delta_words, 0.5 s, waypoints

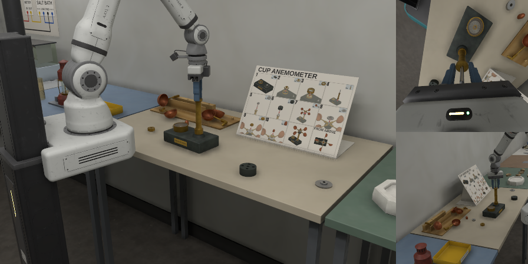R -8 394 1463, 0 100 0, 21 0 98, 31. Base. Camera 594, -1 34 94, 100 2 0

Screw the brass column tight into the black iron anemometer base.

R right 1 cw 64 tipright 1 close 31 B500500500
